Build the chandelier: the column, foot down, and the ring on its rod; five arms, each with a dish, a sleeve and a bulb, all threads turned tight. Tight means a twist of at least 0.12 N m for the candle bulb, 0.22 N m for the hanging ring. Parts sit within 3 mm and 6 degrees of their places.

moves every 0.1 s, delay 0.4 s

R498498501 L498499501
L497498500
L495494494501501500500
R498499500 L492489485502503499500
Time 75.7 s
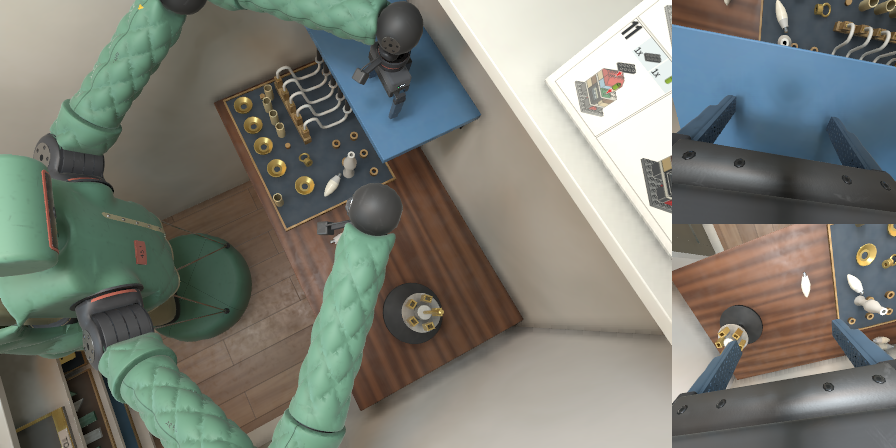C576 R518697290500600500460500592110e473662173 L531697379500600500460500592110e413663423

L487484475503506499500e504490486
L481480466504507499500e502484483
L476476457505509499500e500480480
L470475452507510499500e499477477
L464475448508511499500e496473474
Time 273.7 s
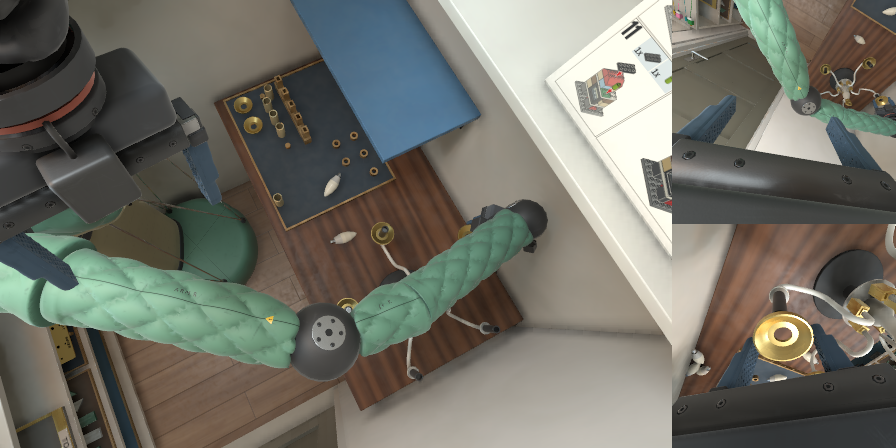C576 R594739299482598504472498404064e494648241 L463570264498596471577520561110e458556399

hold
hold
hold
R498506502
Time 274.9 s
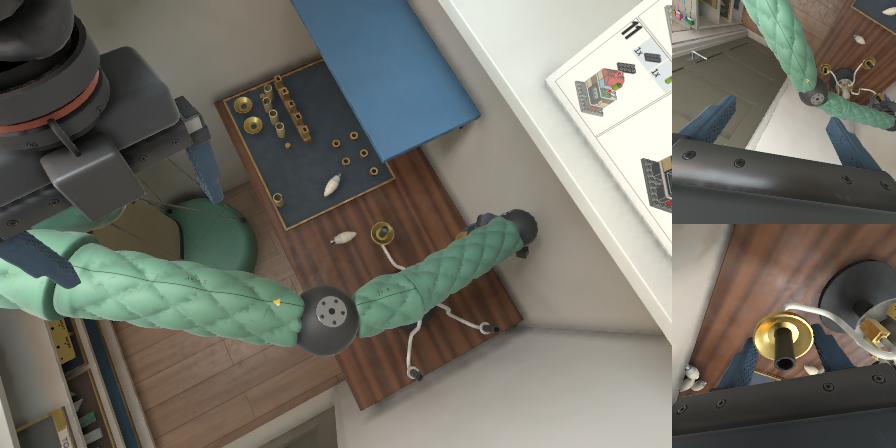C576 R595756298482598504472499404064e494658248 L463570264498596471577520561110e458555399

hold
hold
hold
hold
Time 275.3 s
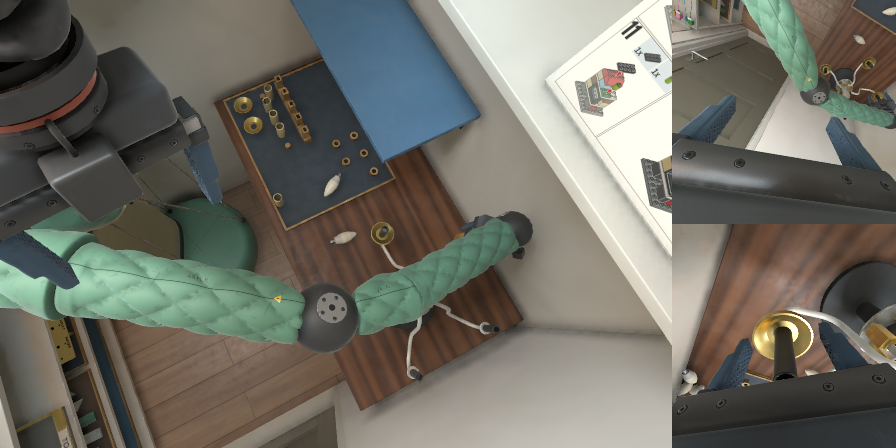C576 R595756298483598504472499404081e494658247 L462570264498596471577520561110e458555399

R498497500
R498497499
hold
hold
hold
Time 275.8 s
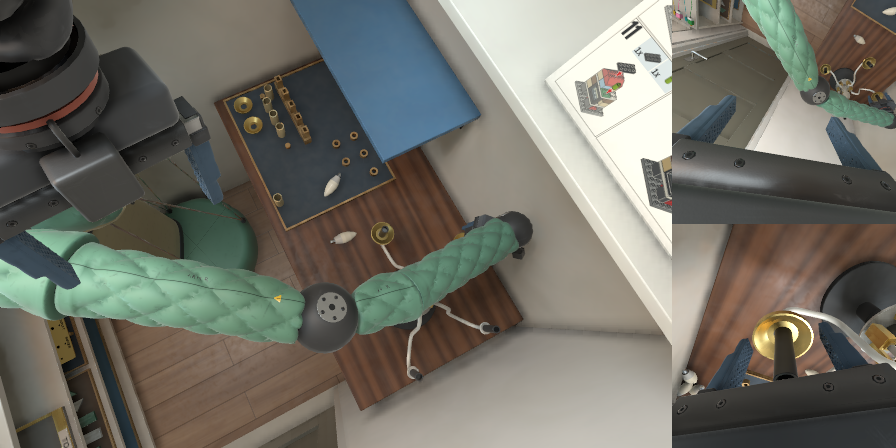C576 R595756298483598504472499404081e494658248 L463570264498596471577520561110e458555399

R498488501
R496478502
R483474506
R467477510499501500500
R456477512499504500500e496484475
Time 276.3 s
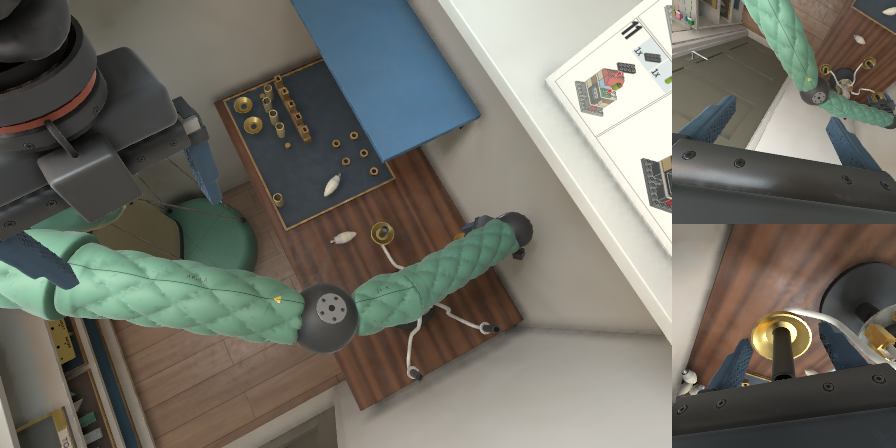C576 R595756298482598504472499404081e494657247 L462570264498596471577520561110e458555399

R447477516499508501500e494483473
R443478516498510501500e494486476
R441482516498512501500e493490477
R441484517498513501500e492491479
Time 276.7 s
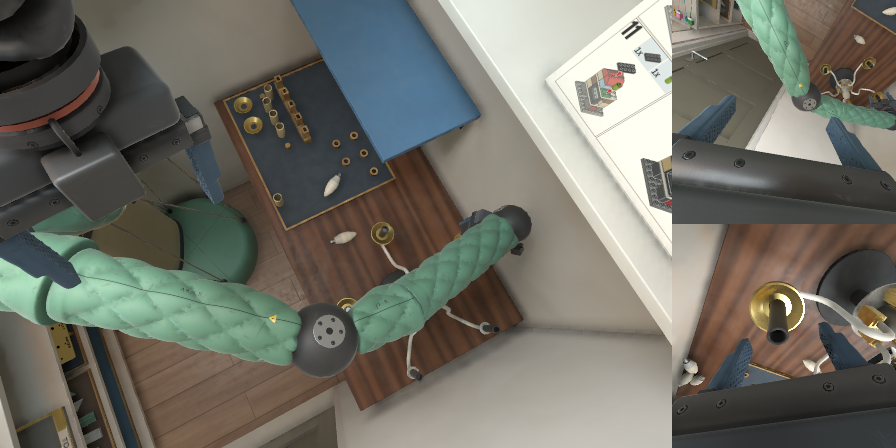C576 R583745302483599504469498405081e491648232 L462570264498596471577520561110e458555399

R439489516498514502500e494494484
R439491517499515501500e493494484
R439495518500516500500e493498485
R440499520501516499500e494503488
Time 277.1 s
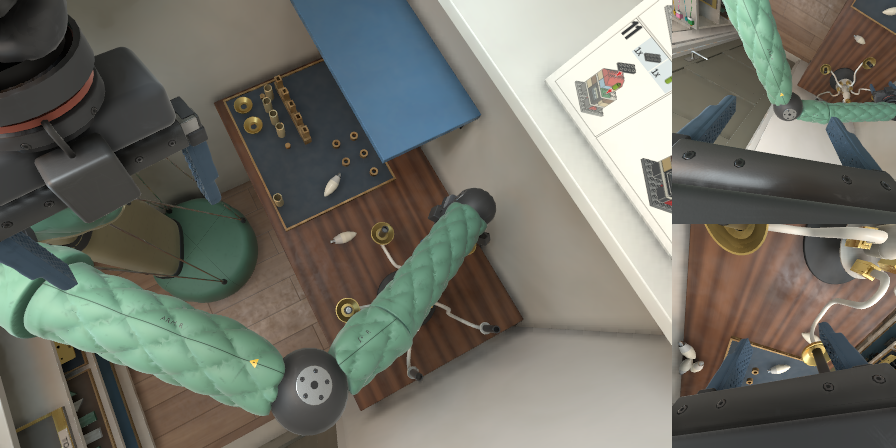C576 R558737308484599504453495412081e487640217 L462570264498596471577520561110e458556399

R441503521502517499500e495507491
R442506524503517499500e497508495
R444511527503517498500e500510500
R445515530504518498500e502515505
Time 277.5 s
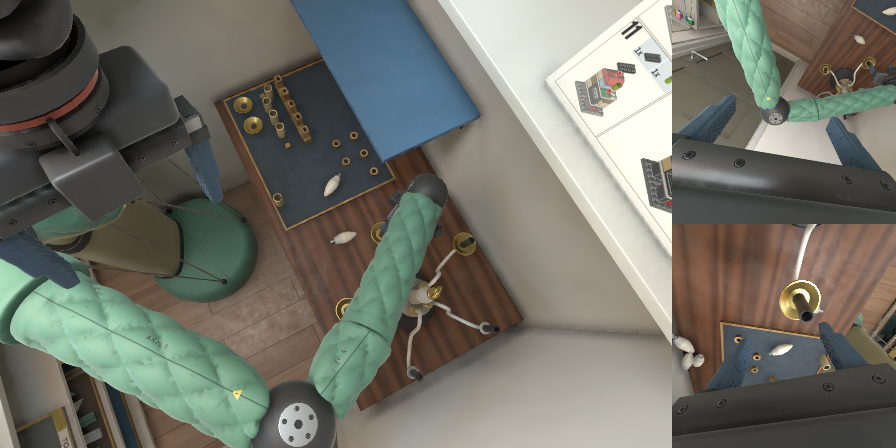C576 R535735315485599506436495423081e482636208 L462570264498596471577520561110e459556399

R448515531504518499500e503516506
R449517532505517500500e504521510
R451518533505517499500
R452520536505517499500
